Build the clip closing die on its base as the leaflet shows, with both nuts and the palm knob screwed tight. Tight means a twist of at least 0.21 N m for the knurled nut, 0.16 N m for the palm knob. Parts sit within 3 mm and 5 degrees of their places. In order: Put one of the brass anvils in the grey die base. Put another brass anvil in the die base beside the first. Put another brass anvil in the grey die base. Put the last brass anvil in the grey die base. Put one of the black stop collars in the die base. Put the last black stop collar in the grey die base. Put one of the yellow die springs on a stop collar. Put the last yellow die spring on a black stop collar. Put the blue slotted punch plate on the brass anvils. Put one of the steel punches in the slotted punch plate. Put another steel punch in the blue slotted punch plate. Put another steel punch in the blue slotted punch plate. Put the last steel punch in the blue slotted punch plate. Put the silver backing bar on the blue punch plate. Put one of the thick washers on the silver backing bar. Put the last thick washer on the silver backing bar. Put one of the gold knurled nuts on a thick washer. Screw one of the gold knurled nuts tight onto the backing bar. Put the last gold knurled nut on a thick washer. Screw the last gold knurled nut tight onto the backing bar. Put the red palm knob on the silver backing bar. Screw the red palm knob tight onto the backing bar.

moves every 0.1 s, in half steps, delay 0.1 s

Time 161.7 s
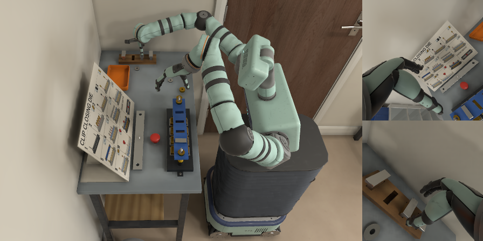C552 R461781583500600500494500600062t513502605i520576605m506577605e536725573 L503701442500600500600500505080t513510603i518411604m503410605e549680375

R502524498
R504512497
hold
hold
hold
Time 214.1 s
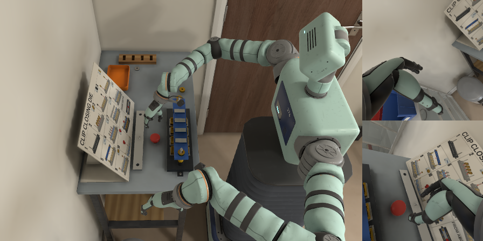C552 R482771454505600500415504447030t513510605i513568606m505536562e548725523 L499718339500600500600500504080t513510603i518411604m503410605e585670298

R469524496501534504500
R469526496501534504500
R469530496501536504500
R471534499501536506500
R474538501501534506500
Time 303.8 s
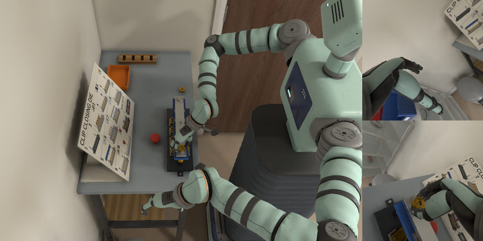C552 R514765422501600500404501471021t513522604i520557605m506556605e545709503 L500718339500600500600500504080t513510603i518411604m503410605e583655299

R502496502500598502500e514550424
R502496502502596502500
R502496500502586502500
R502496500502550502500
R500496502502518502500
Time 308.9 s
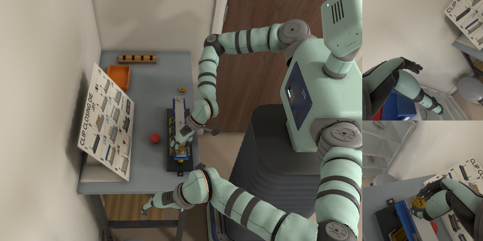C552 R514765422501600500405501469022t513523604i521557605m504558605e545710501 L500718339500600500600500504080t513510603i518411604m503410605e583655299

R501498504502598502500
R501498504502596502500
R503496504502574502500e521538431
R503496504502536502500t501516495i498492498m501494498
hold
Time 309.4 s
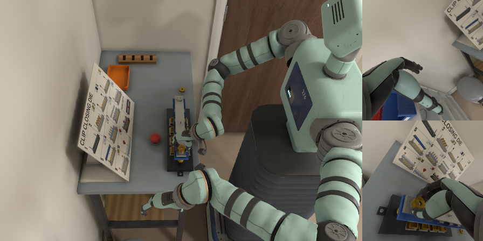C552 R514765421501600499411501545022t513523604i521557605m504557605e550721485 L500718339500600500600500504080t513510603i518411604m503410605e582655299

hold
hold
Rt500508498i499496499m500497499
R500498502502498500500t499500500i500499500m499500500
R503498504500496500500t500499500i500501500m500501500
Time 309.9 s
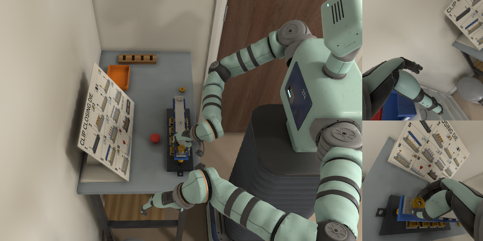C552 R514765422500600500411500546023t513522604i521558605m505557605e549720484 L500718339500600500600500504080t513510603i518411604m503410605e582655299

R503496504500486500500t500499500i500502500m500502500
R501498504500454500500t500498500i500502500m500502500
R502498502500422500500t500498500i500503500m500503500
R502496502500406500500t500495500i500504500m500504500e476446576
R500496502498402498500t499496500i499503500
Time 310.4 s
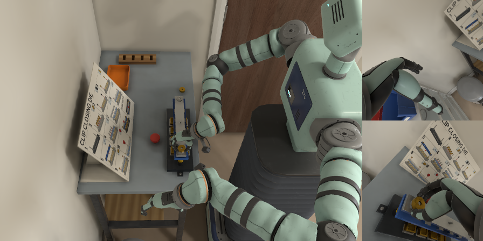C552 R514765422500600501400500506029t513519605i521561605m505560605e546713497 L500718339500600500600500504080t513510603i518411604m503410605e582655299

R502496502498402498500
R502496502498402498500e488440555
R502496502498400498500
R502494502498402498500
R503496504498414498500
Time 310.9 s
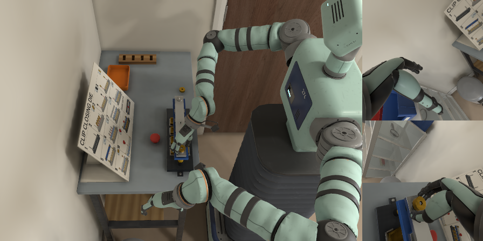C552 R515765422500600502436501424035t512515605i520563605m505563605e542696509 L500718339500600500600500504080t513510603i518411604m503410605e583655299

R500494502498424498500e471420477
R498494502498430498500
R496494501500430500500e499518486
R500494500500424500500
R504496501497416496500
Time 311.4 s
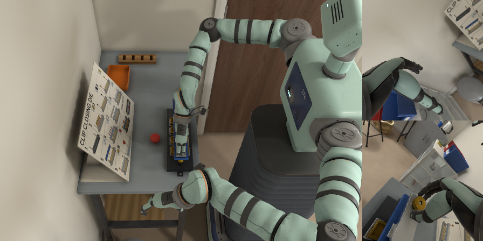C552 R514765422500600502502502400035t512515605i520563605m505563605e539692505 L499718339500600500600500504080t513510603i518411604m503410605e583655299

R502496502498408498500
R502496500498432498500
R502496500500472500500
hold
hold
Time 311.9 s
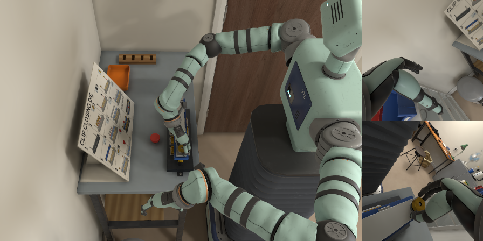C552 R514765422500600500554500416035t512515605i520563605m505563605e539698497 L499718339500600500600500504080t513510603i518411604m503410605e583655299

R503498504
hold
hold
hold
R502498502
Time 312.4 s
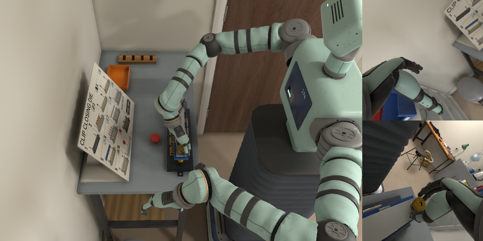C552 R514765422500600501553500415035t512515605i520563605m505563605e539698496 L499718339500600500600500504080t513510603i518411604m503410605e583655299

R502498502
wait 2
Rt500505500i500496500m500497500
Rt500506500i500495500m500495500
R502496502t500506500i500495500
Rt500505500i500494500m500495500
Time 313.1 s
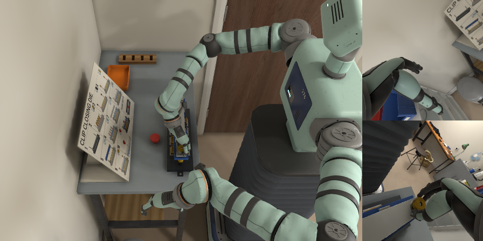C552 R514765422500600501553500415026t513520605i520559605m505559605e539698496 L500718339500600500600500504080t513510603i518411604m503410605e583655299

R500496502500502500500t500499500i500494500m500495500
Rt500499500i500494500m501500500
R502496502500508500500t501512497i499495498m500496498
R500498502498518500500t502524493i498491497m500491496
R501498504498544500500t503527490i498489496m499489495
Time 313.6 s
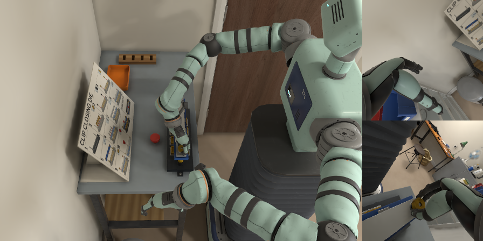C552 R514765422500600500547500412021t513522604i520555605m505557605e539698498 L500718339500600500600500504080t513510603i518411604m503410605e583655299

R500496502500568500500t502522492i498490496m499490496
R500498502502580502500t502524491i498488496m499489496e497456535
R500498502500582502500t502526490i498486495m500487495
R502498502498578500500t502527489m500486495e497464515
R504498501498572498500e510514520
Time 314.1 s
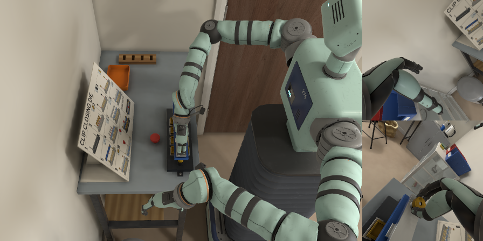C552 R514765422500600501478501402020t513523604i521555605m505557605e538688506 L500718339500600500600500504080t513510603i518411604m503410605e582655299

R502498502500574500500
R500496502500578502500
R500496502498560502500
R500496502498526502500
hold
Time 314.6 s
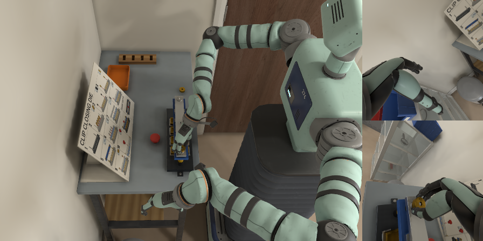C552 R514765422500600500431500428020t513523604i521555605m505557605e543699509 L500718339500600500600500504080t513510603i518411604m503410605e583655299

hold
R501496504500542500500
R501496504500578500500
R500496502500558502500
R500496502500522502500
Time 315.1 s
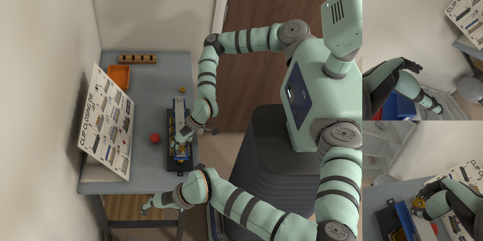C552 R514765421500600500410500457020t513523604i521555605m505557605e544706505 L500718339500600500600500504080t513510603i518411604m503410605e582655299

R501496504
hold
R501496504500506500500
R501496504500542500500
R501496504500572500500e504534448
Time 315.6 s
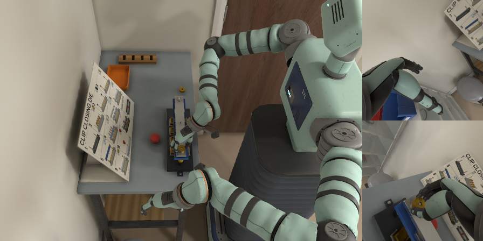C552 R514765421500600500404500472020t514523604i522555605m505557605e545709502 L500718339500600500600500504080t513510603i518411604m503410605e582655299

R501496504500554500500
hold
hold
hold
R501496504500544500500
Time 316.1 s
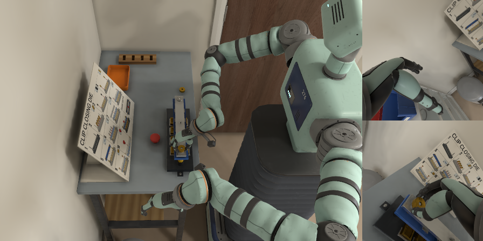C552 R514765421500600500400500496020t514523604i521555605m505557605e545712497 L500718339500600500600500504080t513510603i518411604m503410605e582655299

R501496504502580500500
R502496502502556502500
R503496504
hold
hold
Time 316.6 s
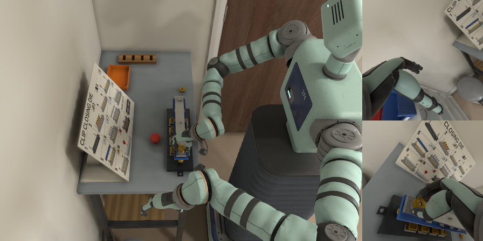C552 R514765421500600500406500533020t513523604i522555605m505557605e548719488 L499718339500600500600500504080t513510603i518411604m503410605e582655299

R501496506500516500500e501502484
R501496504500530500500
R503496504500522500500
hold
R503496506
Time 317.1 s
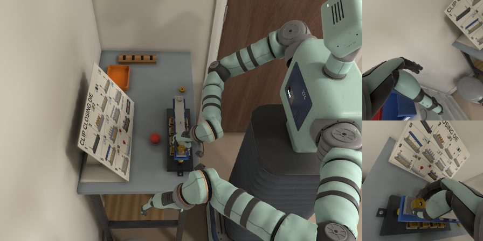C552 R514765421500600500411500546020t512523604i522554605m506557605e549720484 L499718339500600500600500504080t513510603i518411604m503410605e582655299

hold
Rt503521492i497490497m499489495
Rt501508498i499497499m500496499
Rt500499500i500501500m500501500
Rt500499500m500501500
R503498506500498500500t500499500i500502500m500502500
R503498504500496500500t500499500i500502500m500502500
R502496502500486500500t500495500i500505500m500505500
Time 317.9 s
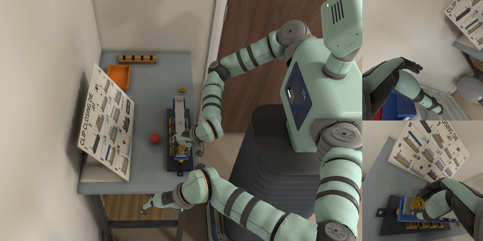C552 R514765422500600500411500546026t512520605i522557605m506559605e549720485 L500718339500600500600500504080t513510603i518411604m503410605e582655299

R500496502500452500500t500493500i499507500
R500498502500418500500t500496500i498505500m500502500e475454570
R503498504498402500500i499502500
R503496504498398498500
R502496502500396498500i500499500e486440566
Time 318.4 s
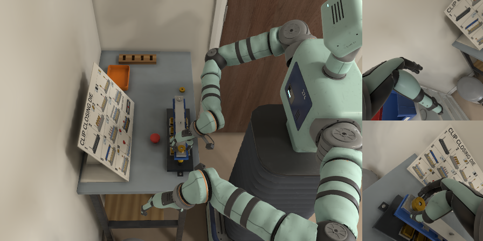C552 R514765422500600501401500486036t512515604i521564605m506563605e545709501 L499718339500600500600500504080t513510603i518411604m503410605e582655299

R504496501500396498500
R504496501498398498500
R502496502497400496500
R502496502497412496500e468406484
R498494502496426499500
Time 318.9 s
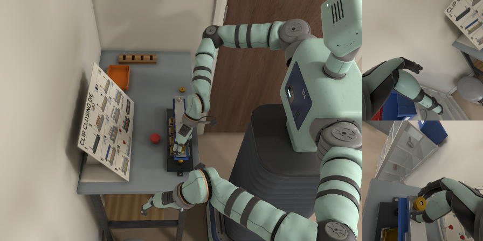C552 R515765422501600502454502411036t512515604i520563605m506563605e539690507 L500718339500600500600500504080t513510603i518411604m503410605e583655299

R496492503498438500500e488474482
R498494500498462500500e501512496
hold
hold
hold
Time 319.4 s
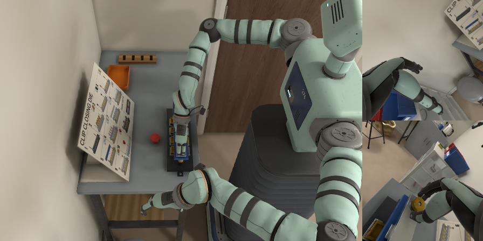C552 R514765422500600501490501400036t512515604i520563605m506563605e538687505 L500718339500600500600500504080t513510603i518411604m503410605e583655299

hold
hold
R502496500
hold
hold
hold
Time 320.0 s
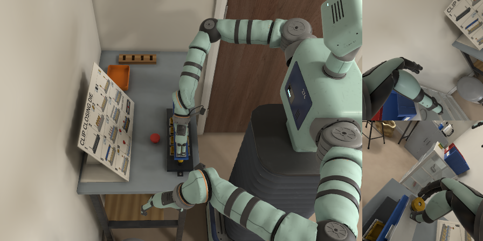C552 R514765421500600501490501401036t512515604i520563605m506563605e538687505 L500718339500600500600500504080t513510603i518411604m503410605e583655299

R505496503t501505500i500495500m500494500
hold
Rt500505500i500495500m500494500
Rt500504500i500495500m500494500
R502498502500502500500t500499500i500495500m500499499
Rt500499500i500497500
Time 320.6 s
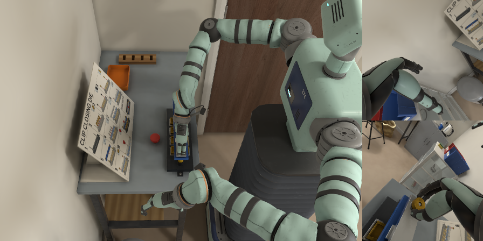C552 R514765421500600501490501401025t513519605i521557605m506557606e538686505 L500718339500600500600500504080t513510603i518411604m503410605e583655299

R503498504500508500500t501512497i499496498m499493497
R503496504500512500500t502522494i498491497m499488496
R503496504498508500500t502523493i498489497m499487496
Rt502520494i498490497m500488496
Rt501519494
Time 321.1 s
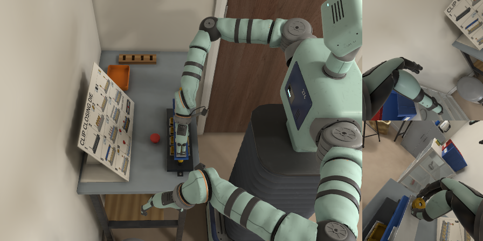C552 R515765422500600500483500401021t513522604i520555605m505556605e538685505 L500718339500600500600500504080t513510603i518411604m503410605e583655299

hold
R502496502502506500500t502523492i498489496m499486494
R505498503502528500500t502526490i498487495m499485493e503506507
R504498501500554500500t502524491i498488496m499486494e517550525
R503496504500562502500t503520493i499491497m499487495e526572528
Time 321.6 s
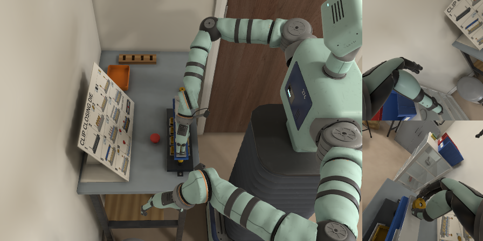C552 R515765421501600501463501407020t510522604i520553604m505556605e539689507 L499718339500600500600500504080t513510603i518411604m503410605e583655299

R499496504498540502500t505523492i499491497m499486494
Rt507525491i498489497m499483493
R499496504t507526490i498489496
Rm499482492
R499496504500506500500
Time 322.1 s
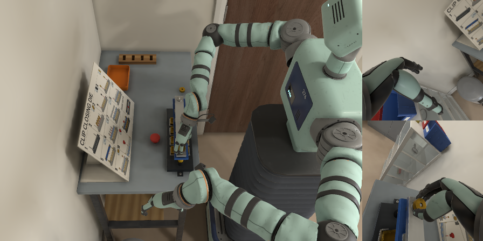C552 R515765421500600500448500415020t509523604i521553605m505557605e542695509 L500718339500600500600500504080t513510603i518411604m503410605e582655299

R499496504500526500500t508526490
R499496504500542500500
R499496506500530502500
R499496506
hold
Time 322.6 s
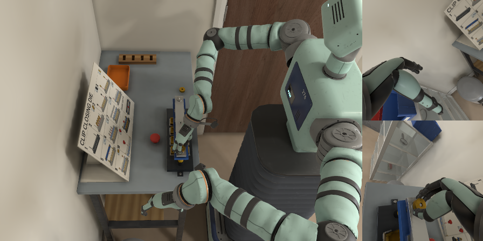C552 R515765421500600500432500427019t510523604i521553604m505557605e543700509 L500718339500600500600500504080t513510603i518411604m503410605e582655299

R499496506500502500500
R499496506500508500500
R499496506502528500500
R499496506500542500500
R499496506500530502500
